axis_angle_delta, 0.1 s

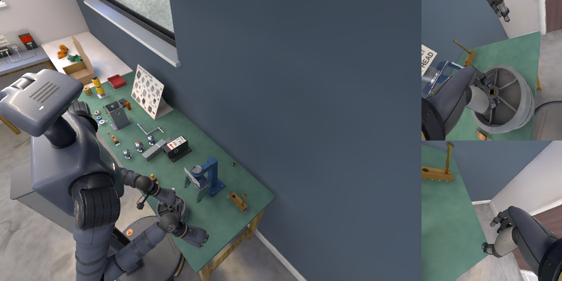R 315 -317 158, 0 1 -100, 77 -64 -1, 28, tips 15 17 124, 15 76 125, 6 44 75, -10 40 66, -22 40 60. L 264 -89 106, 0 -3 -100, -77 64 -2, 15, tips 15 -27 124, 15 -69 126, 6 -46 63, -10 -43 56, -22 -42 50. Base. Camera 235 -603 1178, 32 57 -76, 86 -50 -2

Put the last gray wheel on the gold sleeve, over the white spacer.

right position: 0.0 0.0 0.0; gripper: 2.8; thumb: 0.0 0.0 0.0; index: 0.0 0.0 0.0; middle: 0.0 0.1 0.0; ring: 0.0 0.0 0.0; little: 0.0 0.0 0.0
left position: -0.1 0.0 0.0; rotation: -0.30 -0.94 -0.18 0.1; gripper: 0.1; thumb: 0.2 -2.1 -0.7; index: 0.4 2.5 -0.9; middle: 0.0 0.0 0.0; ring: 0.0 0.1 0.0; little: 0.1 0.1 0.0
